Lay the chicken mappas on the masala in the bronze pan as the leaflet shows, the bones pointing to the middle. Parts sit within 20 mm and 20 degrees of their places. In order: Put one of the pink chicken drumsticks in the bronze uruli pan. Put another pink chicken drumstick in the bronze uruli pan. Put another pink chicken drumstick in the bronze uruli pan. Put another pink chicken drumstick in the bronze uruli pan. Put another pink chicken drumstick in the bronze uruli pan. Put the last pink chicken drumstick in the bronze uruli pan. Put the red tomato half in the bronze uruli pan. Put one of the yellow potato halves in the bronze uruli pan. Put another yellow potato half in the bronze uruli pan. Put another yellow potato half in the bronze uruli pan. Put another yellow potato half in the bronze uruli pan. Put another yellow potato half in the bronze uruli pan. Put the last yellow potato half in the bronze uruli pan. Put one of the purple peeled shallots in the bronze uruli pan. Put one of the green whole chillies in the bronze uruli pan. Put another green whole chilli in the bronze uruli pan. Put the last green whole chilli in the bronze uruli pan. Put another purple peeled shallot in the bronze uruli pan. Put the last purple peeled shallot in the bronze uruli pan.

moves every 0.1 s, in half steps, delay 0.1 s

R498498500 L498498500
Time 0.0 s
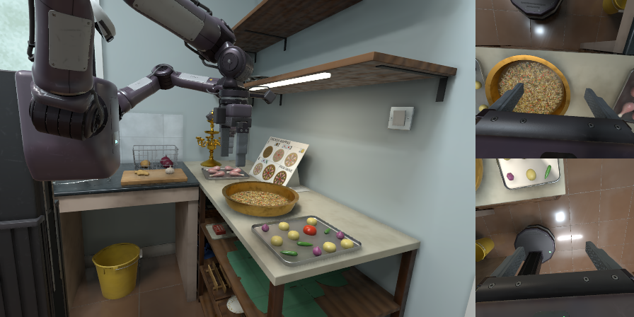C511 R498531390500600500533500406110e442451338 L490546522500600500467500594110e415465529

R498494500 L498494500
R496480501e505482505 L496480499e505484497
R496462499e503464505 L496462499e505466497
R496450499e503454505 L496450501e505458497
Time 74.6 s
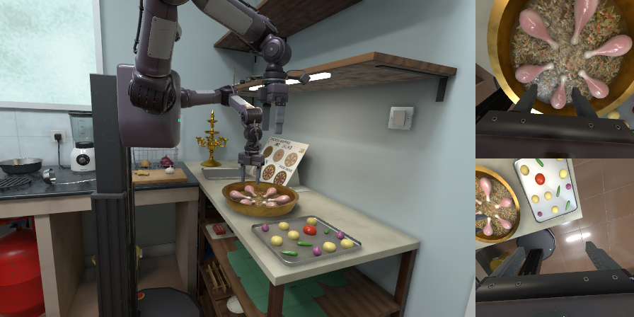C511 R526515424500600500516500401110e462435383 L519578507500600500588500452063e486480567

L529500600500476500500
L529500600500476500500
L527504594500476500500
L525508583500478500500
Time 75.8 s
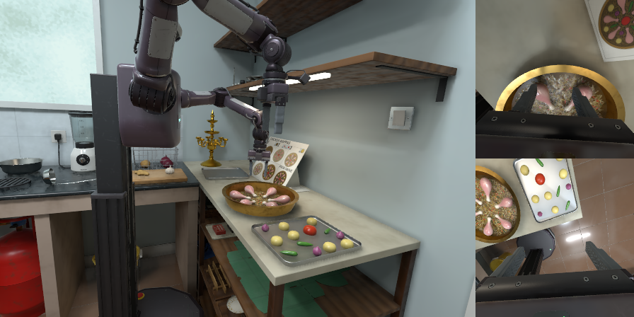C511 R526515424500600500516500401110e461435383 L531580545500600500598500481063e476482585

B502490500
B504481500
B506473500
B507466500
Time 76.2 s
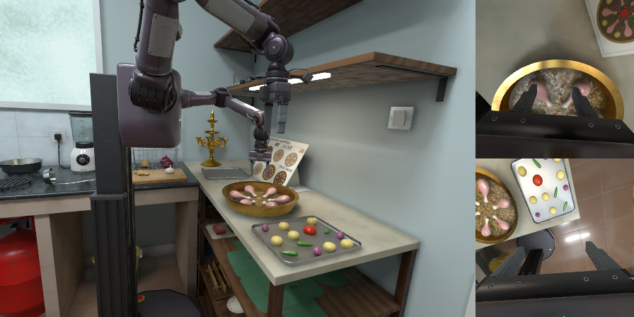C511 R527514420500600500516500401110e463435379 L533580541500600500598500481063e477482581

B508459499
B509453499
B511449500
B512445500
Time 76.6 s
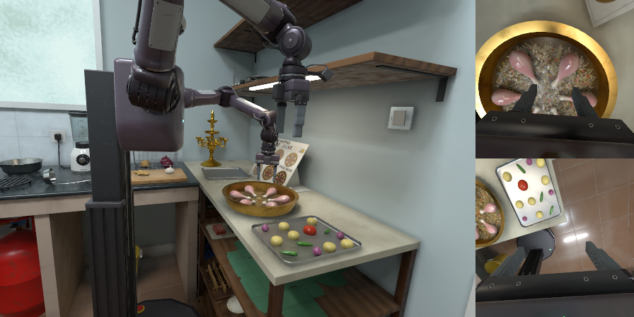C511 R534515401500600500516500401110e469435362 L540580522500600500598500481063e484482564

B512441499
B512439499
B513438500
B513438500
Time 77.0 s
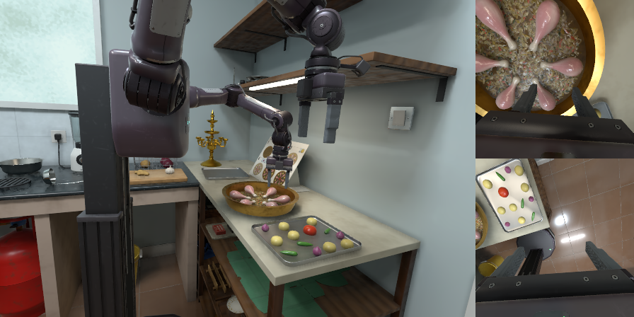C511 R544515376500600500516500401110e479435338 L550580497500600500598500481063e493482540

B513438499
B512441499
B511445500
L497498503 B511448500
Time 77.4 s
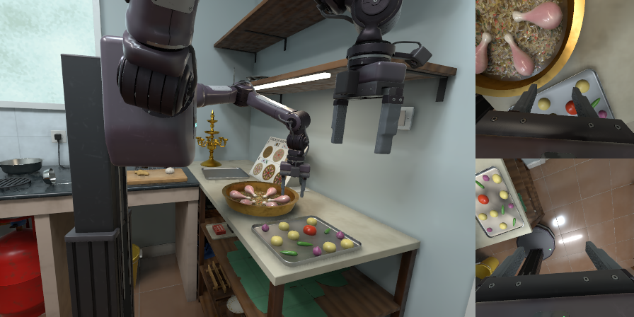C511 R554515350500600500516500401110e488435312 L560580470500600500598500481063e503482514

B510453500
B508459500
B507465500
B506472499
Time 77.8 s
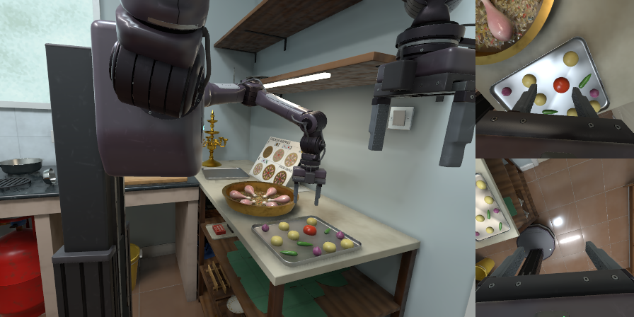C511 R561515331500600500516500401110e496435292 L567580451500600501598500481063e511481494

B504480499
B502489500
B501496501
hold
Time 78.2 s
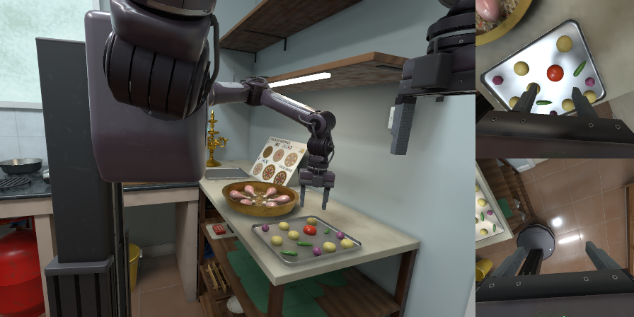C511 R564515323500600500516500401110e499435283 L570580444500600501598500481063e514481485

hold
hold
hold
hold
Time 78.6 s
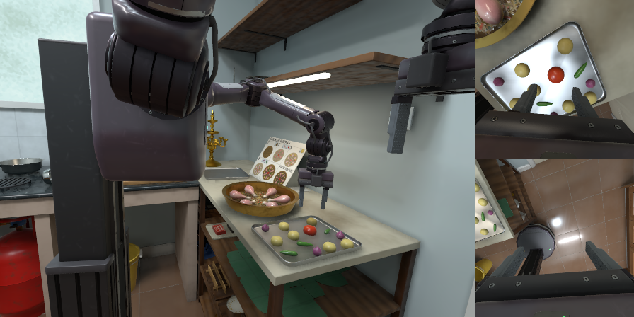C511 R563515325500600500516500401110e499435283 L569580445500600500598500481063e514481485

hold
hold
hold
L498510502
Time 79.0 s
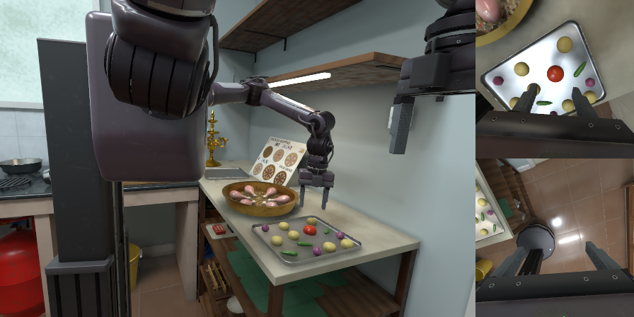C511 R564515324500600500516500401110e499435283 L570580445500600500598500481063e514481485

L498524502
L498536502
L500540502
L498534502
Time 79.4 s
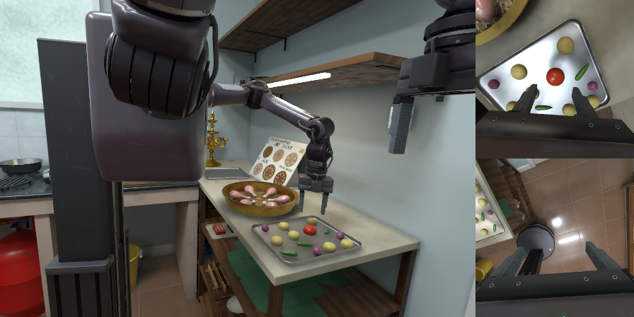C511 R564515324500600500516500401110e499435283 L570586445500600500598500481063e515484484

L498524502
L498512502500498498500
hold
hold
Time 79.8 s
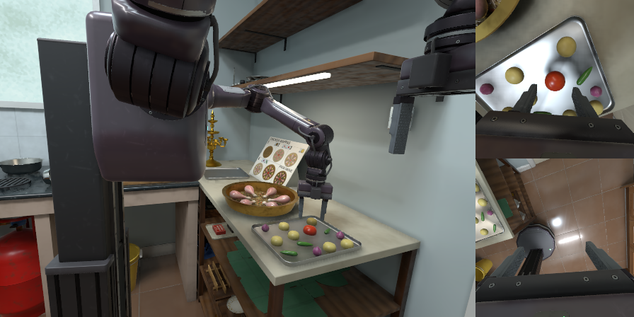C511 R564515324500600500516500401110e499435283 L570591445500600500598500482063e516487483

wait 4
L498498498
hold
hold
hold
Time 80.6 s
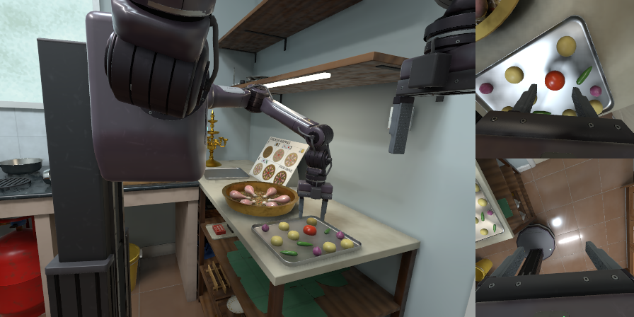C511 R564515324500600500516500401110e499435283 L570591445500600500598500482063e516487484

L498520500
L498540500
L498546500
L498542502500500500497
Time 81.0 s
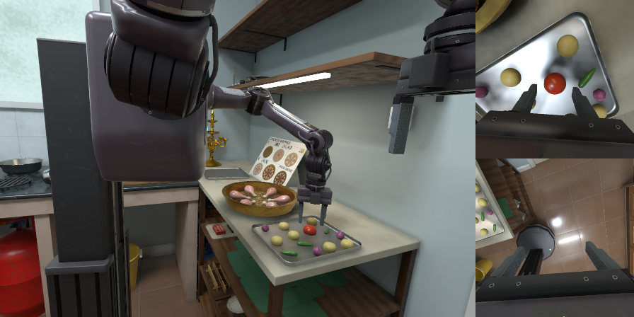C511 R564515324500600500516500401110e499435283 L570597445500600500598500482063e517490483

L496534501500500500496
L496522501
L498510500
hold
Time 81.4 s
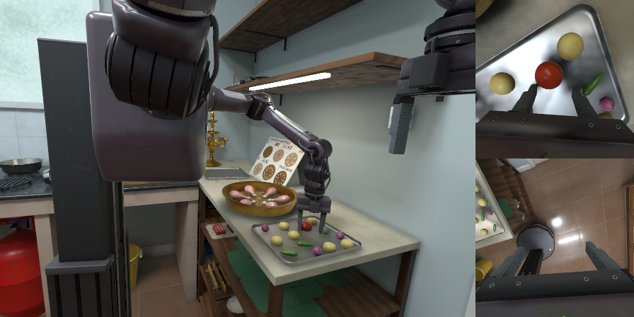C511 R564515324500600500516500401110e499435283 L570603445500600500598500482061e518494481

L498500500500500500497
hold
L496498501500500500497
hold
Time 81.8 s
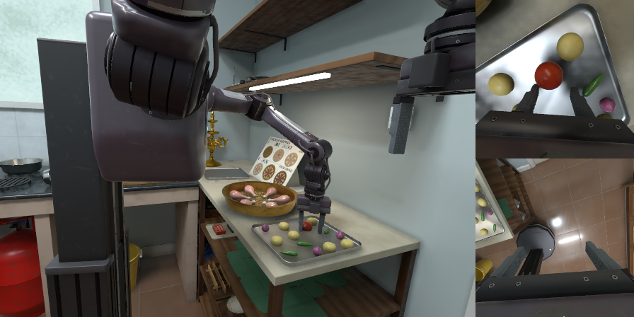C511 R564515324500600500516500401110e499435283 L570604445500600500598500482056e518495481

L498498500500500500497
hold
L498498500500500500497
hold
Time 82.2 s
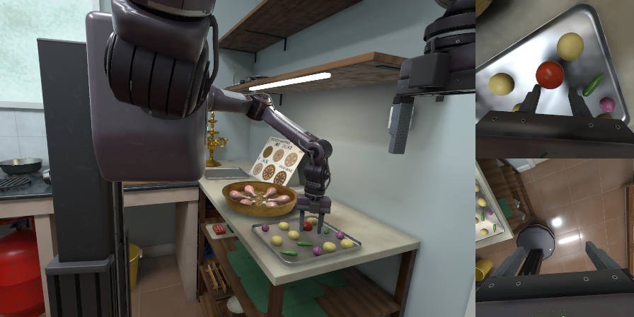C511 R564515324500600500516500401110e499435283 L570603445500600500598500482047e518494481

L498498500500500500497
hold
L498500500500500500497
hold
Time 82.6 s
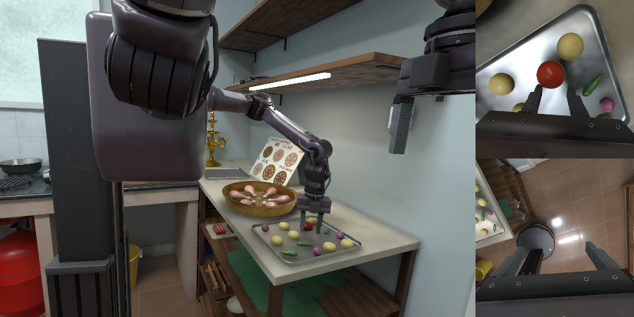C511 R564515324500600500516500401110e499435283 L570603445500600500598500482041e518494481

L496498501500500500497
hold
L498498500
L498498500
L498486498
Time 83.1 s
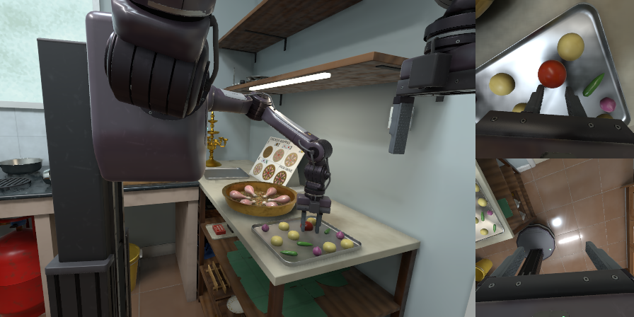C511 R564515324500600500516500401110e499435283 L570603445500600500598500482038e518494481

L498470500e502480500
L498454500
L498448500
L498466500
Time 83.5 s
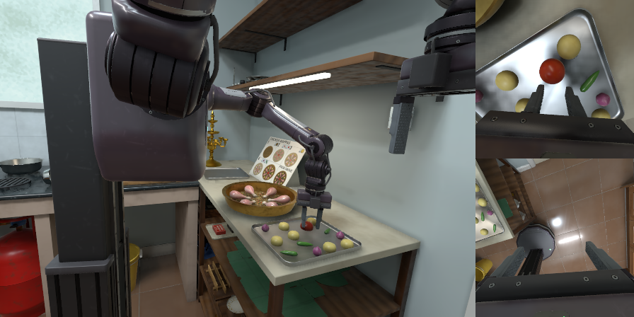C511 R564515324500600500516500401110e499435283 L570598445500600500598500482038e517490482

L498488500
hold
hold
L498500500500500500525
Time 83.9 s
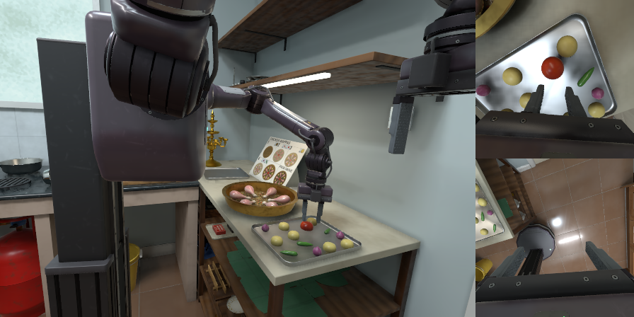C511 R564515324500600500516500401110e499435283 L570593445500600500598500482038e517488483

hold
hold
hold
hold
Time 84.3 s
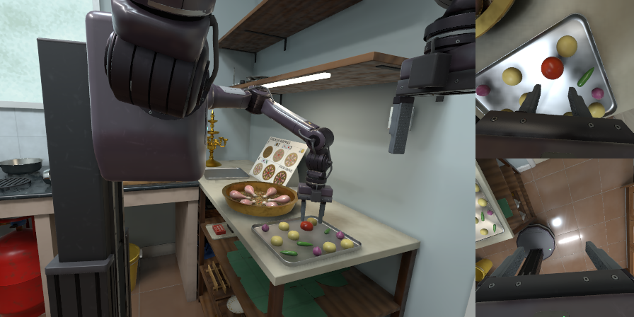C511 R564515324500600500516500401110e499435283 L570594445500600500598500482056e517488483

hold
L497500503
L497504515
L496508530
L496510538
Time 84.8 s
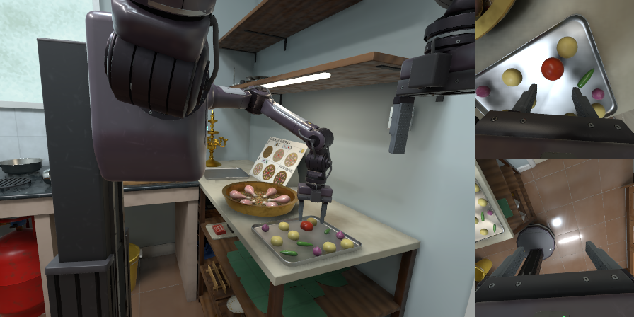C511 R564515324500600500516500401110e499435283 L570594446500600500598500482063e516489483

L496514536
L497526521
L498536509500500498497
L498532500500502500496
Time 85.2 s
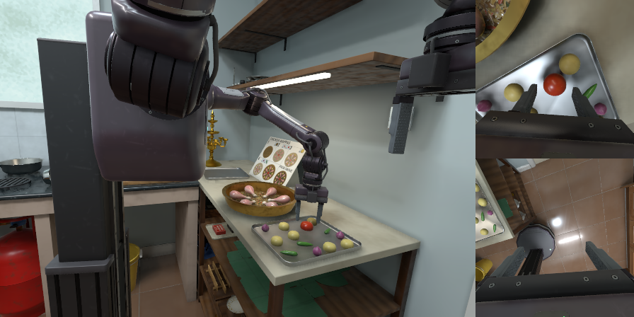C511 R563515324500600500516500401110e499435283 L570598453500600500598500482063e514491485

L500522498
L498510500
L496502501500500498497
hold
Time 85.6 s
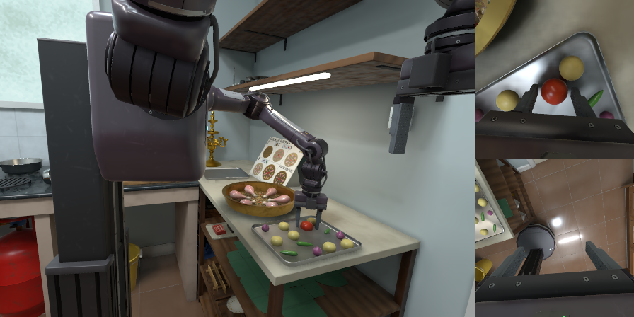C511 R564515324500600500516500401110e499435283 L570604453499600500598501481059e515494484

L498498498500500500497
hold
L500498500500500500497
L498498500
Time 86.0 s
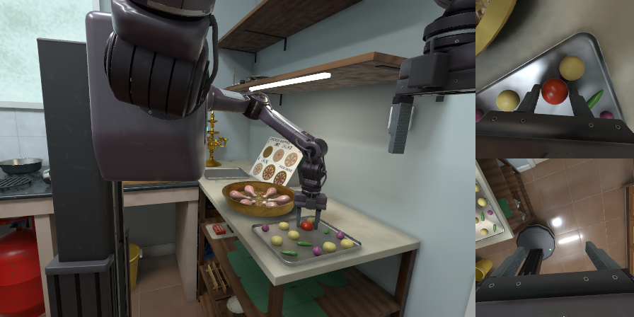C511 R563515324500600500516500401110e499435283 L570604453500600500598500481053e515494484

L498498500500500500497
hold
L498498500500500500497
hold
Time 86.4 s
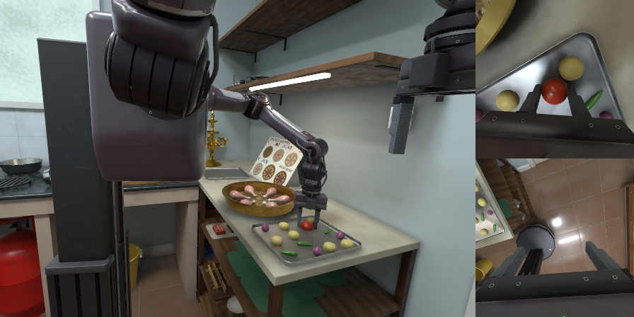C511 R564515324500600500516500401110e499435283 L570604453500600500598500481047e515494484

L498496498
L498486498
L498470500500500498497
L496454501500500500496e497474507
L496448501500498500508e497470503
